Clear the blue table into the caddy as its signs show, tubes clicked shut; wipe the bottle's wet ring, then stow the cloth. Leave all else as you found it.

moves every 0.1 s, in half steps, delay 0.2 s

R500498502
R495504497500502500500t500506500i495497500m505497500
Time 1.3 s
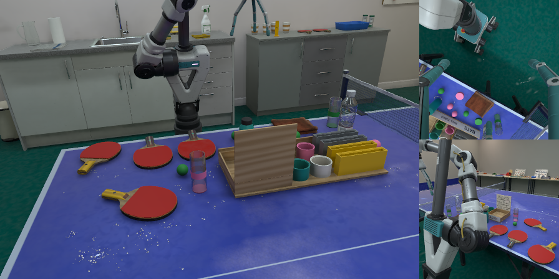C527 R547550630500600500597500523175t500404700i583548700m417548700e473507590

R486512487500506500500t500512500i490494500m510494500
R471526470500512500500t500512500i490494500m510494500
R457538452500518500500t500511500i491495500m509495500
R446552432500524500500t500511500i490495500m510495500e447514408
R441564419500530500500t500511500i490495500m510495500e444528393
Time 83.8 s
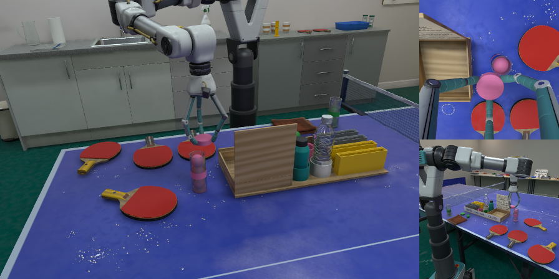C527 R490606461500600500405500532048t500472697i527517699m473516699e432514526

hold
hold
hold
hold
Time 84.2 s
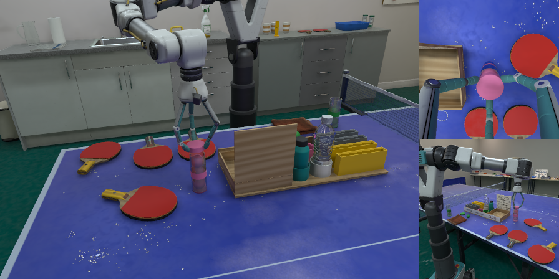C527 R485607455500600500405500532048t500472697i527517699m473516699e433515525

R501498503e501496498
R501502498
R503504495
R507506492t500535489i448472475m551473475
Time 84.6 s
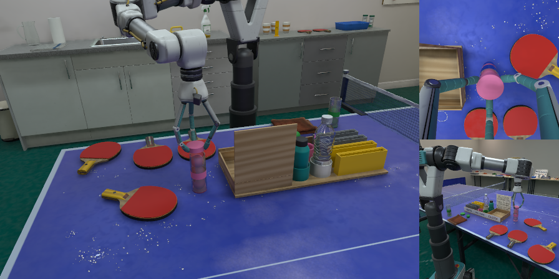C527 R485607455500600500405500532048t500472697i527517699m473516699e433515525

R507506492
R506508494
R504508498
R502510501
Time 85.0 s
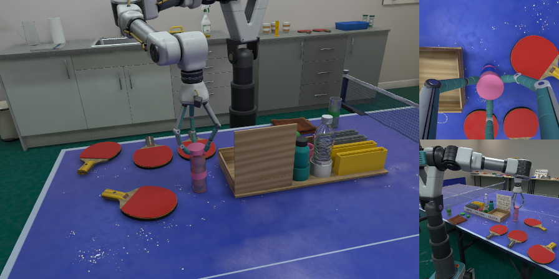C527 R486609453500600500405500532048t500472697i527517699m473517699e435516524

R501512503
R501512503
R501512503
R501512503
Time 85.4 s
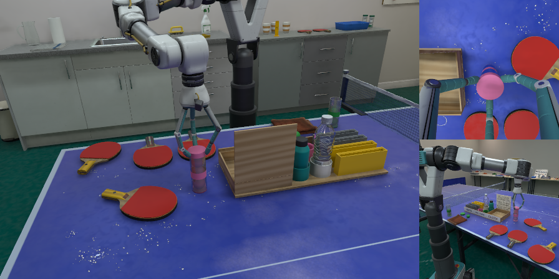C527 R486611452500600500405500532048t500472697i527517699m473517699e436516523

R501512503
R501510503
R501496503
Rt500534489i448473474m552473475
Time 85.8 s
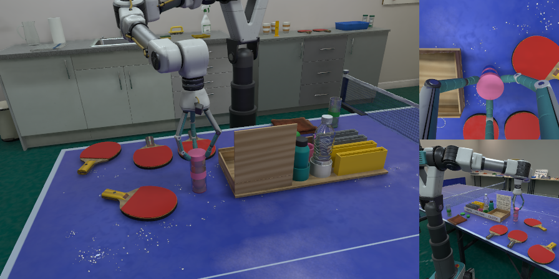C527 R486613452500600499405500532048t500472697i527517699m473517699e436517523

hold
hold
hold
hold
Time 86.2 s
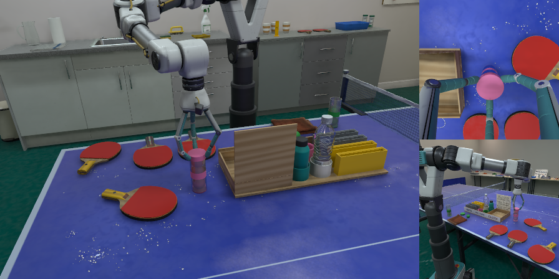C527 R486613452500600500405500532048t500472697i527517699m473517699e436517523

R502508504
R502518504
R502528504
R501534503i448474475m551474475
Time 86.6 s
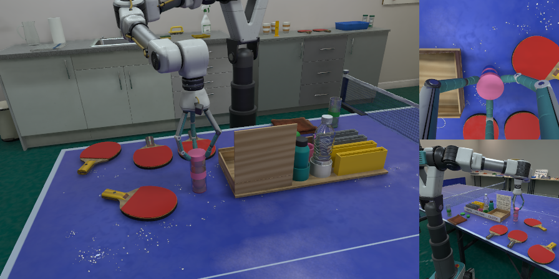C527 R486613452500600499405500532048t500472697i527517699m473517699e436517523

R500534504t500537487i451471477m548470477
R501530503
R500520504
R500510504
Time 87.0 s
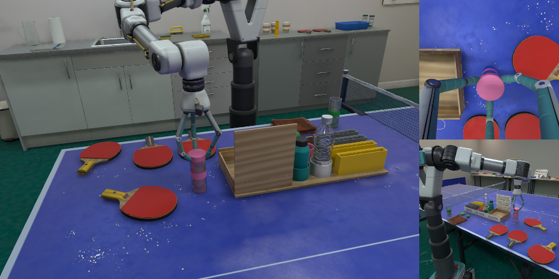C527 R487614452500600499405500532048t500472697i527517698m474517698e437518523

R500502504
R501496503
R501496503501500498500
R501496503
